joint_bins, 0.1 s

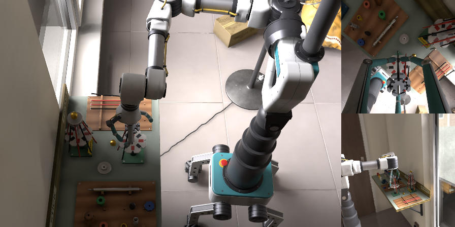R joints 91 11 -96 102 82 -79 165, 535 141 163, 9 10 -99, 30 -95 -7, 88, tips 0 -14 200, 12 6 200, -108 63 186. Torso joints 364. Base. Camera 421 857 1493, -3 -53 -84, -100 -5 6

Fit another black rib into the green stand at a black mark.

132 126 132 123 135 124 118 129 128 128 128 128 128 128 128 128 128 128 128 128 128
